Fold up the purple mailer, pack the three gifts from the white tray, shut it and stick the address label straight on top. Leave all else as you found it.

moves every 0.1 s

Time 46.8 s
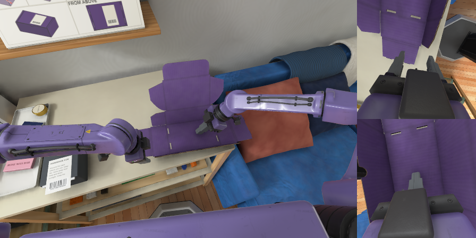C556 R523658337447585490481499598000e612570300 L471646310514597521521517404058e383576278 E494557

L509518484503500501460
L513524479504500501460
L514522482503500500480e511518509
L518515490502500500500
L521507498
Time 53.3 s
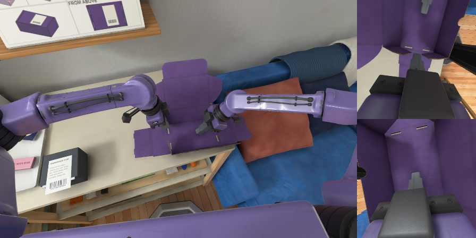C556 R523658337447585491481499598000e612570300 L489637332526596505518500402000e400576293 E494557

L502498501500500499500
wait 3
L500501501
hold
L500502501
hold
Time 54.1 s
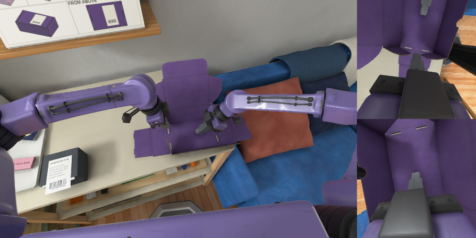C556 R523657337447585490481499598000e612570300 L490636332527596505518500402000e399576293 E494557

hold
hold
L513502502500500497540
R501505500 L527505503501500494540
R506497500 L541513504501500491540e521516511
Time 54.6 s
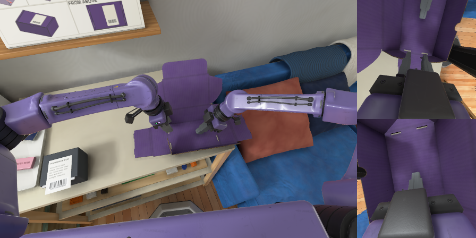C556 R523657337448585490481499598000e612570300 L494637332530595505518500402040e401577294 E494557

R514486501499501500500 L546523506502500491540e525524511
R525475505499503499500 L545533506502499492539e526529509
R535469509499506498500 L538540505502499493500e525530506
R543475512498510497500 L524540502e519527502
R548484516497514496500 L512536501
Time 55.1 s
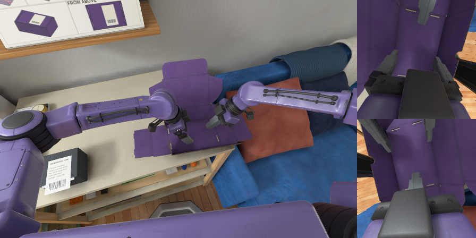C556 R535648339449586493488501599000e619566291 L512651334541591507518500402094e413589298 E494557

R549491522496515496500 L504528501
R546495528495515496500 L501521500
R537499537495513497500 L500512500
R527503544496511498500e488501517 L499509500500500500500
R517505545496508499500e484505522
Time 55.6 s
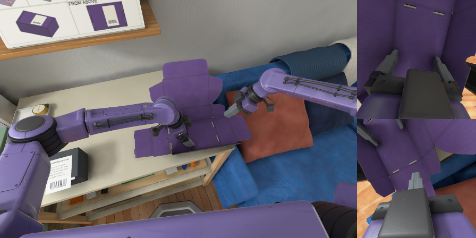C556 R554646354452588498510508599000e621566290 L513658335542591508518500402094e414592298 E494557

R511505538497506499500e484505521
R506503523e490501512
hold
hold
hold
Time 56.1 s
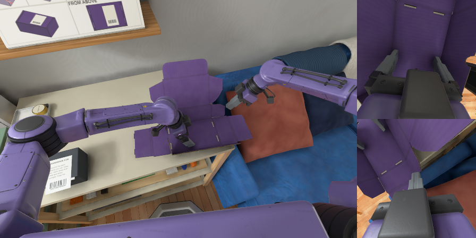C556 R557647363453588498516510598000e617567295 L513658335542590508518500402094e414592298 E494557

hold
hold
R500501502
R500502502
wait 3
R498503511
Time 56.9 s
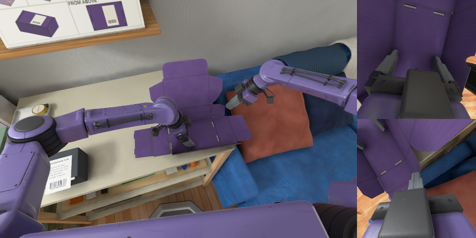C556 R557647363453588498516510598000e617567295 L513658335542590508518500402094e414592298 E494557

R496505520
R494509523
R492512519
R491516511
R491517504
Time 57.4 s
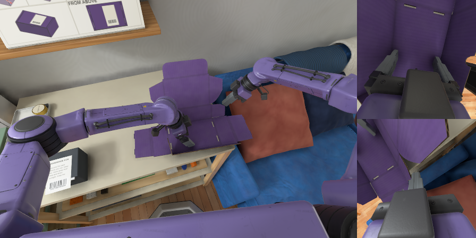C556 R554651371453588498515511598000e610569302 L513658335542590508518500402094e414592298 E494557

R495511496502499500500
R499502489505498500500
R502492479509496500500
R501487471512494498500
R494487467514492495500e528491467
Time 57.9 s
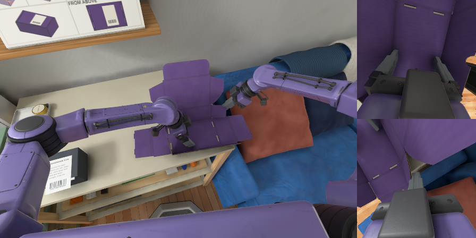C556 R553652366453588503512503599000e616567296 L513658335542590508518500402094e414592298 E494557

R485489468515491493500
R476492472516491491500
R470496476516491490500
R467502482514492489500
R466507489512494490500
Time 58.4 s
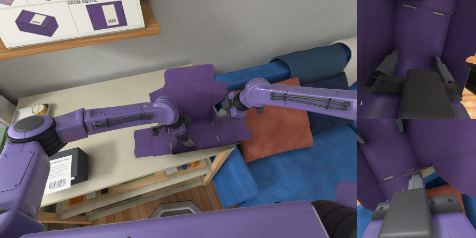C556 R543648351464591522496475597000e620562290 L513657335542590508518500402094e414592298 E494557

R466512499509497491500
R467515507506499492500e466494534
R473516513503500494500e469500530
R482513513
R494506507
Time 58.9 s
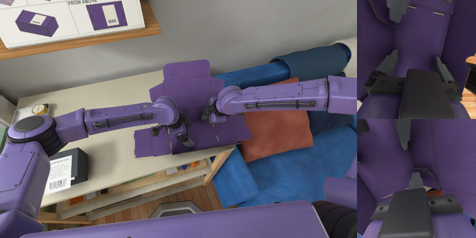C556 R530653353474592529490467594000e607560303 L513658335542590508518500402094e414592298 E494557

R504499500
R516491492499500503500
R525486489498500504500
R533485493494499501500
R536488498491498497500
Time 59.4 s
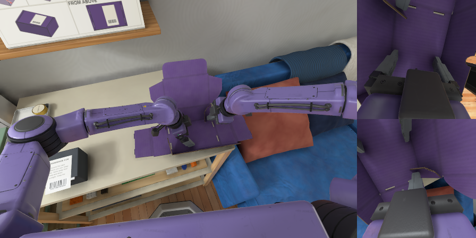C556 R537650350472592527491469595000e615560296 L513658335542590508518500402094e414592298 E494557

R536494495490500500500
R535499485490504506500
R538503476491507513500
R540503471491508516500
R539506467490509517500
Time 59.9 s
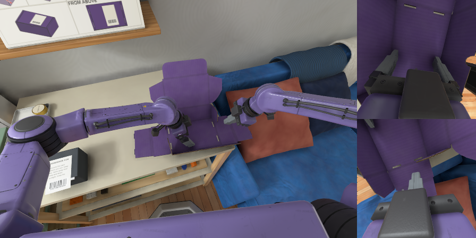C556 R552648344465592516497481598000e628566278 L513658335542590508518500402094e414592298 E494557

R533508465489509518500
R525512461489509518500
R519514459489508517500
R514516460489507516500
R510514465490506514500e500515461
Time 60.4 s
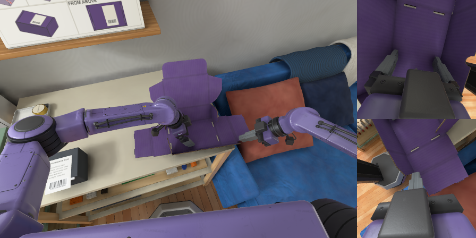C556 R565652326442581509514499599000e634581250 L513658335542590508518500402094e414592298 E494557

R503511474492505510500e499508475
R495507482494503507500
R485503490
R480500497
R483495509
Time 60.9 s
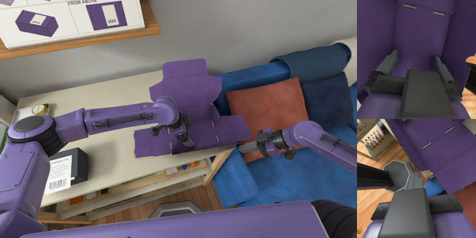C556 R563656316432573505519511598000e634583244 L513657335542590508518500402094e414592298 E494557

R488491519
R490487529500500497500
R487485533499499494500
R480486531499498491500
R473490526499498490500
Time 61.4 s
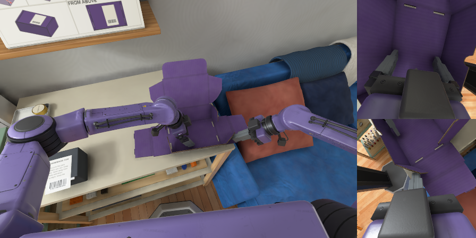C556 R557651326436576504518511598000e634575261 L513657335542590508518500402094e414592298 E494557

R468497518498497489500
R466502510496496488500
R465507500496496487500
R466510492497497487500
R471511485499498488500
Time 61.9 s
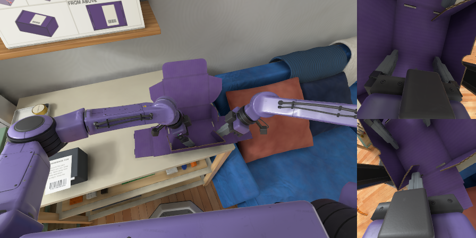C556 R543650331452587497515512598000e623562285 L513658335542590508518500402094e414592298 E494557

R477511481500500489500
R486509484501502491500
R494505493500504493500
R502499504497510494500
R508495513495516494500
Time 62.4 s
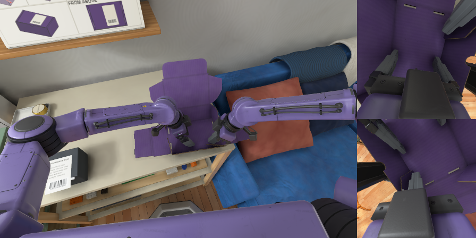C556 R535654325466594497521510597000e615555294 L513657335542590508518500402094e414592298 E494557

R514493518494520495500e498491499
R519492519494520495500e501493496
R525491516494521495500e506494491
R529492512494521496500e510495486
R532494511492524502500e519506478
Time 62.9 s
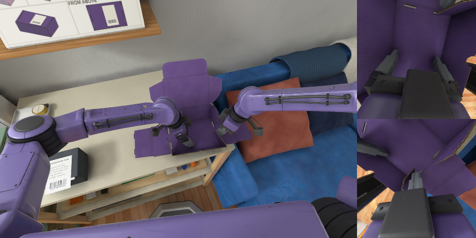C556 R543650331473596499549515586000e616551291 L513658335542590508518500402094e414592298 E494557

R534497513490526509500
R535498516488528515500
R535499516488528516500
R530498515490525514500
R524499512492520511500
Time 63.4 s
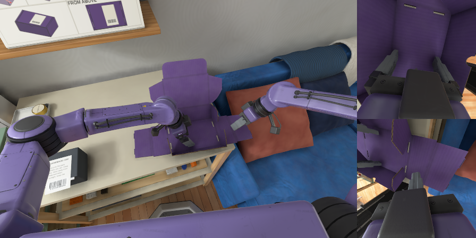C556 R560648338454589498576540551000e627560278 L513657335542590508518500402094e414592298 E494557

R514500508495512506500
hold
hold
R500501501500500500500
hold
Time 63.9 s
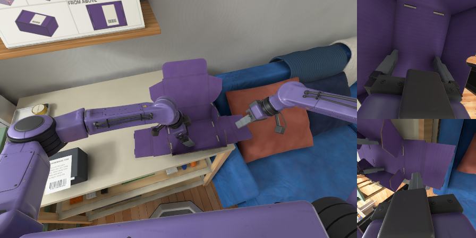C556 R563648340449586499579547541000e629563275 L513657335542590508518500402094e414592298 E494557

hold
R510503505496504505500 L499496500
R521505510493507511500 L498483499e498491502
R534508515489512517500 L493467499499500506500e498477505
R540509517487514520500 L487458498498500512500e502466508
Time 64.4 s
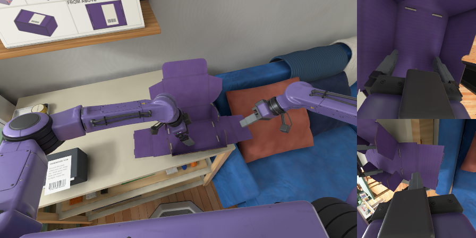C556 R570649342440580497575558530000e629565274 L512652334540591507518500402094e413588298 E494557

R538514515488513519500 L482459496497500517500e506460509
R530520513490509516500 L478466496496501519500e509461508
R518527508494505512500e492511516 L469473497496501518500e503466504
R509529504497503509500 L462479497497500516500e494472499
R503521501 L460487498498500511500e484483494
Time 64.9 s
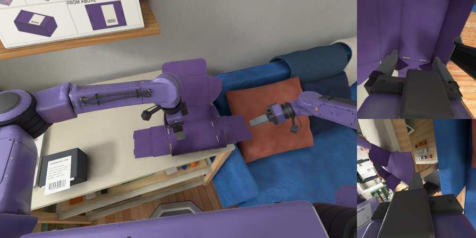C556 R582657347423563496563577512000e624572283 L502638333517598503518500402094e414572300 E494557

L464496498
L474505500
R500500500500500500500 L483511500499500500500
L492514499498500500500
L498513498497500500500
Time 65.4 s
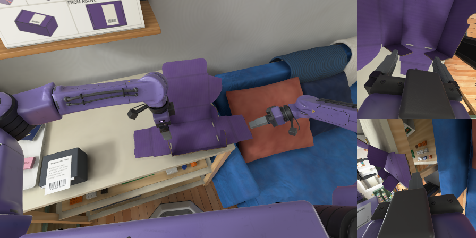C556 R583661347421561496560579511000e624574285 L489639332511599501518499402094e408572298 E494557

L500509497499500500500
L501508495501500500500
L500509496503500500500
L500509499503500501500
L500509499502500501500
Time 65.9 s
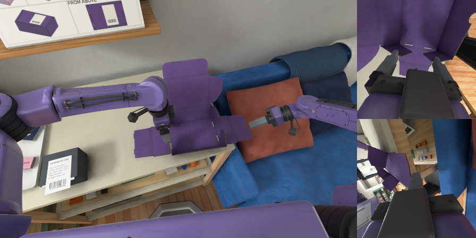C556 R583661348421561496560579511000e624574285 L490640332511599504518502402093e407572298 E494557

hold
hold
hold
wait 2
R500499500
hold
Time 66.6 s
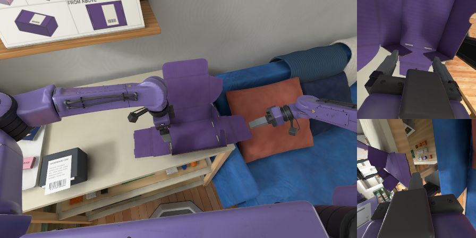C556 R583661348421561496560579511000e624574285 L489640332510599504518502402093e407572298 E494557

hold
hold
L501511498501500500460
L502514497502500499460e499512499
L503515497502500498463
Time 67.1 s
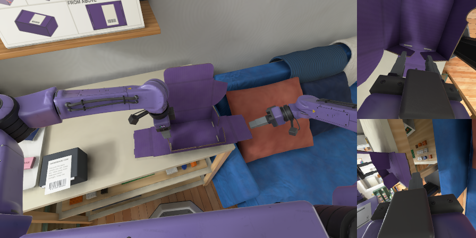C556 R582661347421561496560579511000e624574285 L490642331511599505518503402052e407573298 E494557

L503512498502500497500
hold
hold
hold
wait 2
R492511499 L500511498499500500471
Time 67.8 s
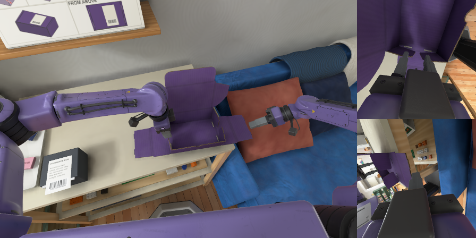C556 R582661347421561496560579511000e624574286 L490643331513599507518504402043e406575297 E494557

R484520497 L500513498
R476525496 L500513498
R473520495 L499509499
R477512496 L499509499
R483501497
